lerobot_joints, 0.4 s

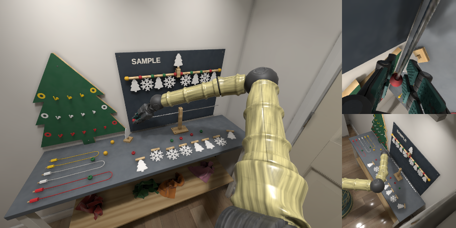R joints 135 62 33 109 -91 -25 -32, 821 -370 171, 65 31 -70, -76 31 -57, 23. Torso joints 559. Base. Head -41 31. Camera 119 -60 652, 65 -56 -51, -65 -76 0
{"j1.pos": 134.8, "j2.pos": 61.7, "j3.pos": 33.3, "j4.pos": 109.0, "j5.pos": -90.8, "j6.pos": -24.9, "j7.pos": -32.4, "grip.pos": 20, "t1.pos": 559.3, "forward.pos": 0.0, "left.pos": 0.0, "turn_left.pos": 0.0, "pan.pos": -40.8, "tilt.pos": 30.6}

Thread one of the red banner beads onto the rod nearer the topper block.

{"j1.pos": 135.1, "j2.pos": 62.3, "j3.pos": 33.2, "j4.pos": 109.0, "j5.pos": -90.2, "j6.pos": -25.2, "j7.pos": -33.6, "grip.pos": 17, "t1.pos": 558.5, "forward.pos": 0.1, "left.pos": 0.0, "turn_left.pos": 0.0, "pan.pos": -40.7, "tilt.pos": 30.6}
